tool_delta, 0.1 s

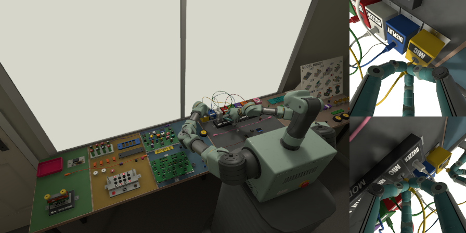R 347 1037 1126, -51 72 47, -55 -70 46, 4, tips 0 -6 143, 11 3 145, -11 3 145. L 196 1016 1172, 23 70 68, -20 71 -67, 4, tips 0 7 142, 11 -3 144, -11 -3 144. Base. Camera 1099, -1 67 74, 100 2 0

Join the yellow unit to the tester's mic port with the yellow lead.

R500496504500500500496t500505497i483494490m516494491 L499503504500500500496t500499499i483502491m517502491 B500500500
